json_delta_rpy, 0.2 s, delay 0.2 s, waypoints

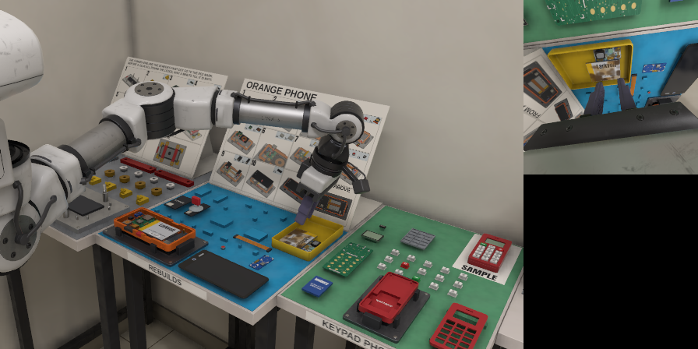R 783 -176 76, -3 31 -95, -99 -12 -1, 25. Base. Camera -25 -634 550, 75 53 -39, 59 -81 3

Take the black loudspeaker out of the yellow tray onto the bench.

{"arm": {"position": {"x": 13.9, "y": -19.6, "z": -41.0}, "rotation": {"roll": 1.3, "pitch": 0.9, "yaw": -6.5}}, "base": {"forward": -0.1, "left": 0.0, "turn_left": 0.0}}
